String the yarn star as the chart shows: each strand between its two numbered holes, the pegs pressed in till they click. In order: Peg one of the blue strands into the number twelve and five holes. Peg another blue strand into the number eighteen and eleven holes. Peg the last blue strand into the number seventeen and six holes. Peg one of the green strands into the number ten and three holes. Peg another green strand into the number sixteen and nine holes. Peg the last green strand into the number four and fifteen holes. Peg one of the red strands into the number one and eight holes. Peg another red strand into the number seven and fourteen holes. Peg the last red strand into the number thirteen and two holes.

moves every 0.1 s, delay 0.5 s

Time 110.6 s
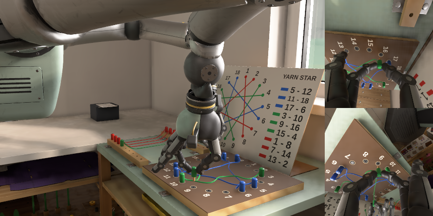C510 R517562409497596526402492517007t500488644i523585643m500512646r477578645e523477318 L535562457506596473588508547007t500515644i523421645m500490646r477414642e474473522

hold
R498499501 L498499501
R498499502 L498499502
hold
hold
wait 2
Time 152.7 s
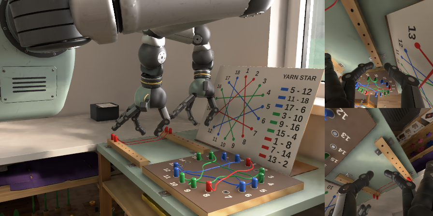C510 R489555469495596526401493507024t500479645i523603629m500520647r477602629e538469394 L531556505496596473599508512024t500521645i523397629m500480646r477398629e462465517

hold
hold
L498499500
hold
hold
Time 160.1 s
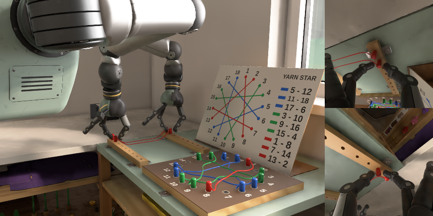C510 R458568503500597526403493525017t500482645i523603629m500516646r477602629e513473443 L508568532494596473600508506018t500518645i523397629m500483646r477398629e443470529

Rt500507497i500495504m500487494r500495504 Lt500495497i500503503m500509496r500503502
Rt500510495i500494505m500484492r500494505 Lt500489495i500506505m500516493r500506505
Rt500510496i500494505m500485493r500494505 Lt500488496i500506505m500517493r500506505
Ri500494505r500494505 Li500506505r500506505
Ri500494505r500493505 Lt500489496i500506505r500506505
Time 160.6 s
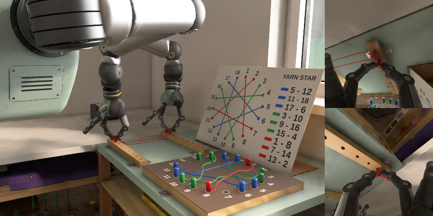C510 R458568503500597526403493525010t500485645i523603629m500513647r477602629e513473443 L508568532494596473600508506009t500513645i523397629m500486647r477398629e443470529

Ri500493505r500493504 Li500506505r500507505
Rr500493504 Li500506505r500507504
R500498498r500493504 Lr500506504
R500497498i500497502r500493504 L499497499r500507504
R500496499i500496502r500493504 L499495499
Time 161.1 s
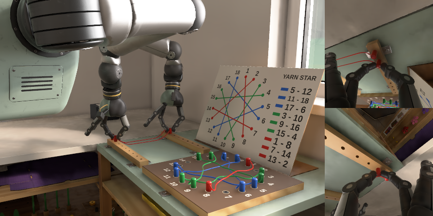C510 R458568503500597526403493525007t500486644i523595636m500511646r477594636e513473443 L508568532494596473600508506007t500512645i523404635m500488646r477405635e443470529

R500495499i500497502r500494503 L499495498
R500494499 L499495498r500503501
R500494499i500498501r500497501 L499494499
R500493499i500499500 L499492499i500499499r500503501
R499490498 L499490498r500503501
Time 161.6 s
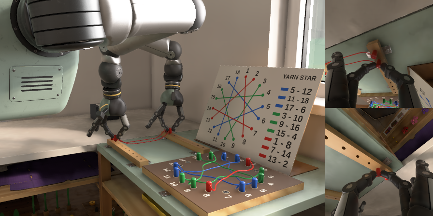C510 R458568503500597526403493525007t500486644i523588641m500511646r477583643e514473443 L508568532494596474600508506007t500512645i523412641m500488646r477415642e443470529

R500484497i500498501 L500484498
R502476495i500496502 L500475497500499500500
R506472487500497500500 L501472492500497500500
R513475472500492500500e522482475 L504474486500494500500
R520481462500489500500 L506481481500492500500
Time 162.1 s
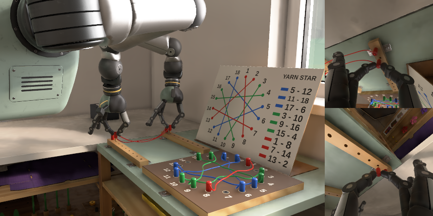C510 R458564503500597526403493525007t500486644i523584643m500511646r477577645e514471443 L508565532494596473600508506007t500512645i523414642m500488646r477420644e442468529

R525489456500487500500i500498501 L507489477500491500500
R527496454500485500500 L505496476500490501500
R527499454500485500500 L505499476500489500500
R527500454499486500500e530502447 L504499475499489500500
R527500455499486500500e526502444 L503499474499490500500
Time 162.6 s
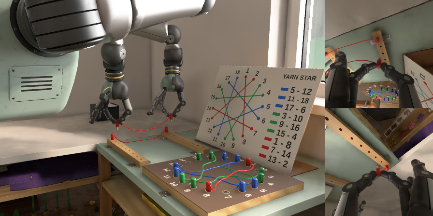C510 R462552495498596526402493517007t500486644i523581644m500511646r477577645e519464436 L509552528496596473599507512007t500512645i523416643m500488646r477422645e440461529

R528499456499486500500e522505441 L503499474500490500500
R530500456499485500500e519507436 L503499472500489500500
R530500458500485500500e513508435 L502500471500489500500
R531499458500485500500e506508435 L501499471500489500500
R531500458499485499500 L501499470500489500500
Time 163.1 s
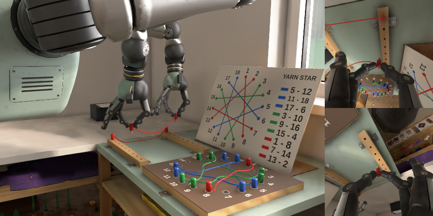C510 R477550470490596525401493490007t500486644i523579645m500511646r477577645e537463410 L513551515501596473595508532007t500512645i523416643m500488646r477422645e438462532

R532500459499485499500 L501499469500489500500
R532499460500485500500 L501500468500490499500
R534499460500485500500 L501500466500489499500
R534499461499484499500 L500499464500489500500
R534499462499483499500 L500499463500489500500
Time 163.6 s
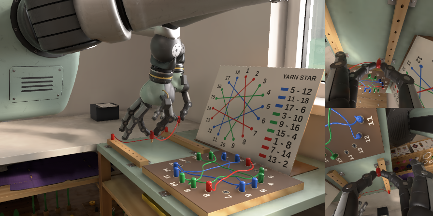C510 R494550446484596521408493462007t500486644i523579645m500511646r477577645e546466374 L515550499507596474586508551007t500512645i523416643m500488646r477422645e437465533

R535500463500484499500e485505469 L500500462499488500500
R535500463500484499500e486502474 L500500460499488500500
R534501465499484499500e490500482 L500501460500488500500
R530505470499485499500e493496490 L500505461500489500500
R526510477499487499500 L501510464500491500500
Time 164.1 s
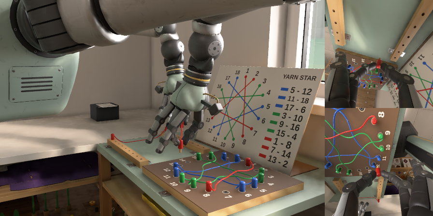C510 R513550423478596516423493437007t500486644i523579645m500511646r477577645e540472342 L516550480513596476573507568007t500512645i523416643m500488646r477422645e440468531

R517514487499491499500 L501515473500494500500
R508517495499494499500 L501516482500496499500
R502516501 L500516490e508506491
R499513502 L499514494e505506495
R499510502 L499510498
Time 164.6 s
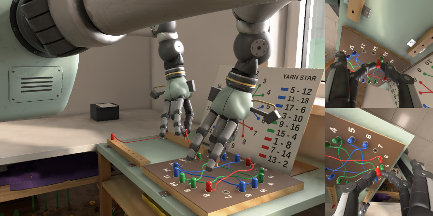C510 R531552404474596509444493417007t500486644i523579645m500511646r477577645e533474328 L516553458517596479557508582007t500512645i523416643m500488646r477422645e449471524

R499508501 L499508499
R499505501 L499505500
R498503500 L499503500
hold
hold
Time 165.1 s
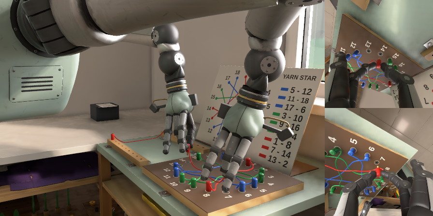C510 R535561402474596506451492413007t500486644i523579645m500511646r477577645e534475329 L517561451519596480552507585007t500512645i523416643m500488646r477422645e454476518

hold
hold
hold
R499498501 L498499502
hold
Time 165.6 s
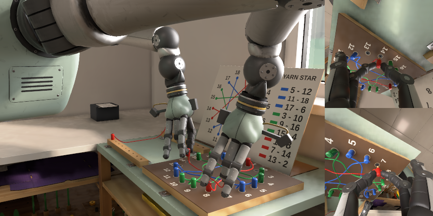C510 R535563403474596506450492413007t500486644i523579645m500511646r477577645e534476330 L517563451519596480553507585007t500512645i523416643m500488646r477422645e454478518

hold
R498499500
hold
hold
hold
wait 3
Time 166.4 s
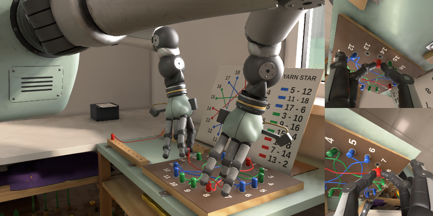C510 R535563403474596506450493413007t500486644i523579645m500511646r477577645e534475330 L517563451519596480553507585007t500512645i523416643m500488646r477422645e454478518

R499501501 L499502501
R499503501 L499505501
R499504500 L499505501
R499503500 L499504500
R499503500 L499504500
R498503500 L498504500
R498504500 L498503500
R499504500
hold
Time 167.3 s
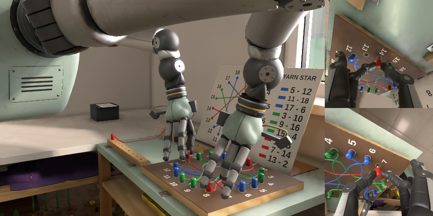C510 R535565403474596506450492413007t500486644i523579645m500511646r477577645e535476330 L517565451519596480553507585007t500512645i523416643m500488646r477422645e454479518

hold
hold
hold
hold
hold
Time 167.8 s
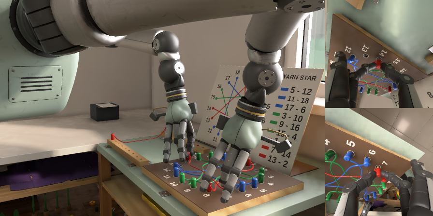C510 R535567403474596506450493413007t500486644i523579645m500511646r477577645e535476331 L517566451519596480553507585007t500512645i523416643m500487646r477422645e454480518

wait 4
Rt500517492i500501499m500475487r500503499 Lt500483491i500494496m500527486r500498499
Rt500525486m500464476 Lt500474485m500538475
R499501500t500526485i500500499m500462474r500501499 L499501500t500473484m500540473r500499500
R499502500i500499500r500499500 L499502500i500496498r500501501
R499504500 L498504500
R499506500i500499501r500499501 L498506500
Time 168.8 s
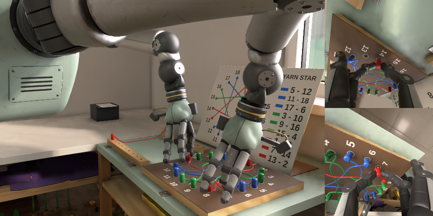C510 R535567403474596506450493413007t500486644i523579645m500511646r477577645e535476331 L517567451519596480553507585007t500512645i523416643m500488646r477422645e454480518

R499507500t500525487 L499507501
R499507500 L499508501i500501501r500501500
R499505500 L499508500
hold
Li500500499
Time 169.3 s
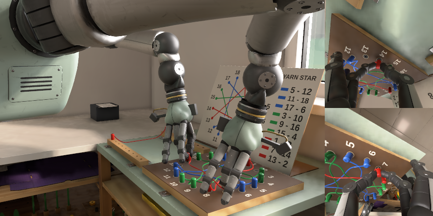C510 R535568403475596506450493413005t500488643i523579644m500511645r477579644e535477331 L517567451519596480553507585005t500510644i523412640m500488646r477421645e454480518

R499504500
Li500501500
Li500506503
hold
Li500506503
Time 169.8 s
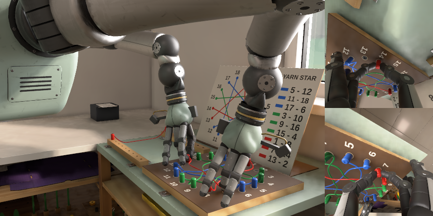C510 R535569403475596506450493413005t500488643i523578645m500511645r477578645e535477331 L518569451519596480553507585005t500510643i523412641m500488646r477423645e454481518

Li500505502
hold
Rt500520490m500468481
R499502499t500508497m500486495 L498503500t500482490i500495498m500532481r500494497
R499500499t500499500m500499500 L498501500t500497498i500484491m500512494r500486493
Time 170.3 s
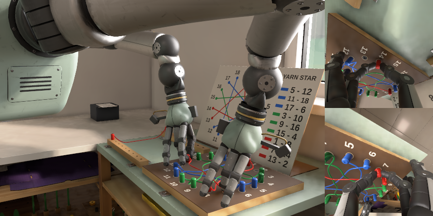C510 R535569403474596506450493413005t500488643i523578645m500511645r477578645e535477331 L518569451519596480553507585005t500510643i523418643m500488646r477423645e454481518

Rm500500499 Lt500509501m500495500r500482489
Rm500500499 L498501500t500511502i500484489m500492501r500486491
Rt500500499m500500499 Lt500511501i500489491m500491501r500488491
R498498500t500498500m500502500 L498498500500500500500t500506501i500492493m500495501
R498494500t500494500i500507497m500506500r500507496 L498494500m500499500r500495496
R498488500t500492501i500514492m500506501r500514492 L499488500i500498499
R497479502t500494501i500515491r500514492 L499479502
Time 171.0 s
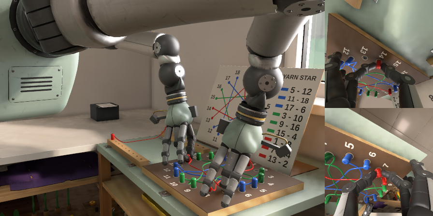C510 R535569403474596506450493414009t500486644i523578645m500513646r477578645e535477331 L518569451519596480553507585009t500513644i523409638m500487646r477410639e454481518

R495472504500502500500t500497501i500513491r500513491 L498472505500501500500t500499500
R485473514500508500500i500512491r500511492 L496473518500505500500
R474480524500514500500r500509493 L495480532500508500500
R469488531500517500500i500506496e507491513 L494488540500510500500
R468495533500518501500r500503497e509491518 L494495541500511500500
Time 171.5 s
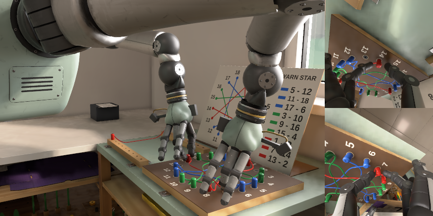C510 R535567403474596506450493413019t500481644i523584642m500518646r477584642e535477330 L517567451519596480553508585025t500522645i523397629m500479647r477398629e454480518

R467498534500518501500e511492524 L494499540500510500500
R467500534500518501500e512492529 L495500539500510500500
R466499535501518500500i500501499e512491534 L495499538500511500500e487493510
R466499536501519500500e512491540 L495500537500511500500
R466499537501519500500e511490548 L495499536500510500500
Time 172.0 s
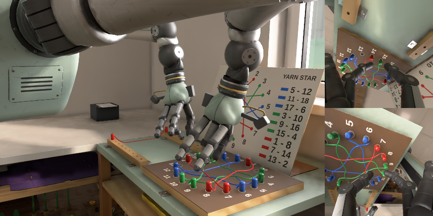C510 R526555412477597511435493424023t500478645i523602630m500519646r477601631e536473333 L516555464517596478561507579024t500521645i523398629m500480647r477398629e447472526

R466499538500518500500i500502498 L495499536500510500500
R466500539500518501500 L495499535500510500500
R466500539501519501500 L495500533500510500500
R466499540501519500500 L495500533500511500500
R466499541500518500500e488491571 L495499532500511500500
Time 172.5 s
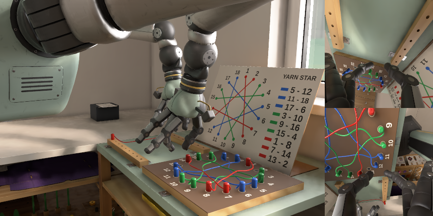C510 R508555432482597518413493451024t500478645i523601630m500519646r477602629e542467351 L514555485512596475576507564024t500521645i523398629m500480647r477398629e438470533

R467499542500518500500e482491568 L494499531500510500500
R468499542501519500500e478495563 L494499530501510500500
R468499542501518500500e473497560 L494499528501510500500
R469499543501518500500e469498556 L494499526500510500500
R470499543501518500500e466499551 L494500526500510500500
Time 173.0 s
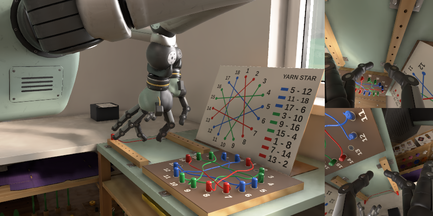C510 R490555454489597524402493484024t500478645i523601631m500519646r477602629e544463385 L512555504506596473588508548024t500521645i523398629m500480647r477398629e435467535

R471499543500517500500e464501546 L494500525501510500500
R471500544500517500500e460503544 L493500524501510500500
R473501542501517500500e461505538 L492500523500510500500
R477503537501515500500e465508531 L493503519500508500500
R481506531501512500500e470509524 L494507515501507500500
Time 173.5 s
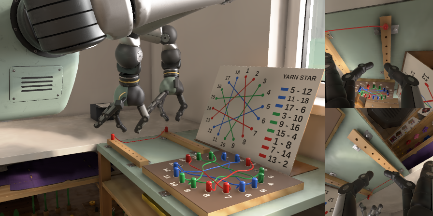C510 R473555479498597526402493519024t500478645i523601631m500519646r477602629e530459421 L509555521501596472595508529024t500521645i523398629m500480647r477398629e435465534

R487511523501509500500 L496512510501505500500
R492515514501506500500 L497515505500503500500
R496516507 L498516502
R499515502 L499515500
R500513498 L499514499501500500500
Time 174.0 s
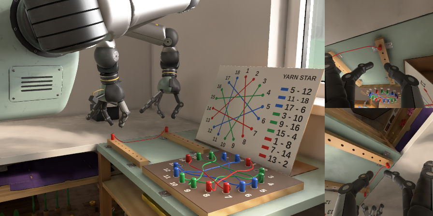C510 R458556502506597525413493548024t500478645i523601631m500519646r477602629e509461444 L506556535496596472599508511024t500521645i523398629m500480647r477398629e438463532

R500510498 L500511498
R499507498 L500507498
R500505499 L499504499
R500502499 L499501499
hold
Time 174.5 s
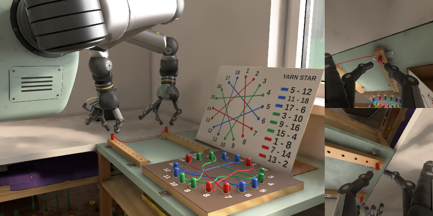C510 R454564510509597524418493557024t500478645i523601631m500519646r477602629e501467450 L504564539494596473600508506024t500521645i523398629m500480647r477398629e440468531

hold
hold
hold
hold
R501499497 L500499497
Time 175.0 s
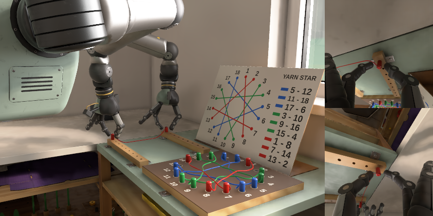C510 R454568510509596525418493557024t500478645i523601631m500519646r477602629e501469451 L504568539494596473600508506024t500521645i523398629m500480647r477398629e441471531

hold
hold
L499499498
hold
hold
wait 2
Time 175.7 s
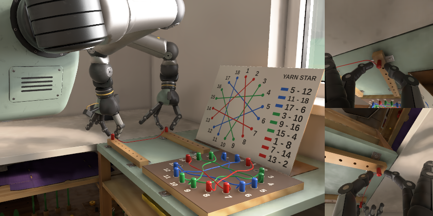C510 R455568510509596525418493557024t500478645i523601631m500519646r477602629e501469451 L505568538494596473600508506024t500521645i523398629m500480647r477398629e441471531

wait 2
Ri500502498m500499500 Lt500499500m500501500
Rt500504500m500496500 Lt500495500m500504500
Rm500495500 Lt500495500m500505500
Rt500505500i500502498m500495500 Lt500495500m500505500
Rt500504500m500495500 Lt500495500m500505500
Rt500504500m500495500 Lt500495500m500505500
Rt500504500m500495500 Lt500495500m500505500
Rt500504500m500495500 Lt500498499m500503499
Rt500503499i500502498m500495498 Lt500495497i500501501m500508496r500502502
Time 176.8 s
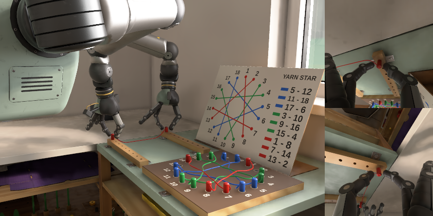C510 R455568510509596525418493557018t500480645i523601631m500517647r477602629e501469451 L504568538494596473600508506018t500518645i523398629m500483647r477398629e441470531

Rt500506497i500499500m500488494r500498502 Lt500491496i500505504m500514494r500506505
Rt500509495i500496503m500483491r500496504 Lt500489496i500508506m500516493
Ri500494504m500485493r500494505 Lr500506505
Rt500511496i500496503m500485493r500494505 Lt500490496i500506505m500516493r500506505
Ri500498502r500494505 Li500507504r500506505
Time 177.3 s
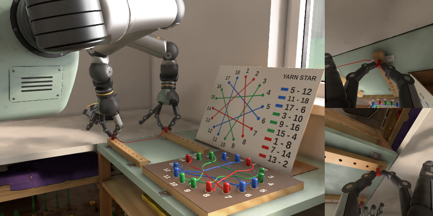C510 R455568510509596525418493557009t500485645i523600632m500512647r477602629e501469451 L504568538494596473600508506009t500514646i523398629m500487647r477398629e441470531

Rr500493505 Li500507504r500506504
Rt500510496i500499500r500493504 Li500507504
R500498499r500493504 L500498498i500507504r500503502
R500497499i500497502r500493504 L500496498i500507504r500505503
R500495499i500495503r500493504 L499495498i500507503
